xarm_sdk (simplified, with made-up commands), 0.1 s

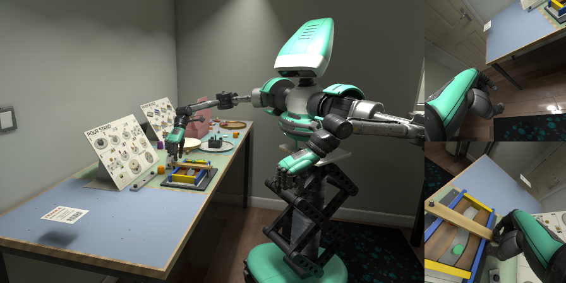R 586 -211 90, 1 0 -100, 68 73 1, 17, tips 15 22 125, 15 66 124, 7 44 74, -10 40 66, -22 39 59. L 444 414 176, 0 -2 -100, -94 34 -1, 19, tips 15 -23 124, 15 -71 126, 6 -43 74, -10 -40 66, -21 -39 59. Base. Camera 928 1007 546, -37 -88 -29, -92 39 0
right.set_servo_cartesian([585.9, -210.9, 90.0, 179.6, 0.1, 137.0])
right.set_gripper_position(154)
right.move_thumb(14.8, 22.3, 124.7)
right.move_index(15.4, 65.6, 124.3)
right.move_middle(6.7, 43.8, 73.9)
right.move_ring(-10.2, 40.3, 65.8)
right.move_little(-21.7, 39.4, 59.4)
left.set_servo_cartesian([444.2, 414.1, 175.7, -179.7, -0.8, -109.8])
left.set_gripper_position(169)
left.move_thumb(15.3, -22.8, 124.4)
left.move_index(15.3, -70.7, 126.0)
left.move_middle(6.1, -43.2, 73.9)
left.move_ring(-10.2, -39.7, 65.7)
left.move_little(-21.3, -39.2, 59.3)
base.move(0.0, 0.0, 0.0)

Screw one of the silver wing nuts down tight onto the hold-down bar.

right.set_servo_cartesian([608.2, -214.4, 89.1, 179.6, 0.0, 137.1])
right.set_gripper_position(177)
right.move_thumb(15.5, 21.9, 124.8)
right.move_index(15.4, 71.5, 125.3)
right.move_middle(6.7, 43.8, 74.0)
right.move_ring(-10.2, 40.2, 65.8)
right.move_little(-21.0, 39.6, 58.8)
left.set_servo_cartesian([445.0, 413.5, 175.5, -179.8, -0.8, -109.8])
left.set_gripper_position(171)
left.move_thumb(15.2, -22.9, 124.4)
left.move_index(15.1, -70.3, 125.9)
left.move_middle(6.1, -43.3, 74.2)
left.move_ring(-10.3, -39.7, 65.3)
left.move_little(-21.1, -39.1, 59.3)
